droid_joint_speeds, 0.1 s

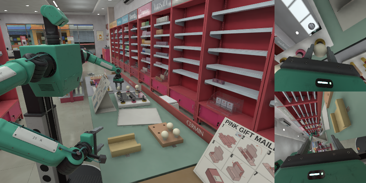R joints 55 86 -99 105 3 56 -46, 412 -350 183, 22 96 -16, 0 -16 -99, 74. L joints 98 107 -125 89 89 -63 -128, 283 748 86, 0 -1 -100, -93 37 0, 44. Torso joints 752. Base. Camera 646 -1005 618, -8 95 -30, 100 8 -2

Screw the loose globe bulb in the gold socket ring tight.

[-0.01, 0.00, 0.00, -0.01, 0.01, 0.01, -0.01, 0.33, 0.05, -0.01, -0.04, -0.01, 0.01, -0.03, -1.37, 0.65, 0.004, 0.000, 0.000, 0.00]
